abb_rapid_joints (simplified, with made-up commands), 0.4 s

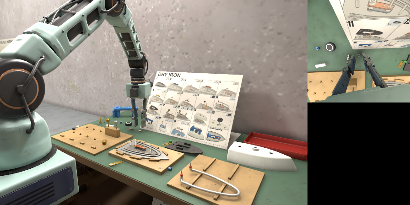R joints -6 49 18 81 -17 53 13, 589 176 887, 0 0 -100, 26 -97 0, 27. Torso joints 369. Base. Camera -108 -480 1204, 75 62 -23, 63 -78 -2
MoveAbsJ [-6.2,49.4,17.8,80.5,-16.9,52.6,13.3], v10, fine, tool0;
g_MoveTo 27.5;
Set_torso [368.9];
Set_base [0.0,0.0,0.0];

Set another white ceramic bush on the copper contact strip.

MoveAbsJ [-6.6,51.1,17.0,81.1,-17.2,50.3,14.0], v60, fine, tool0;
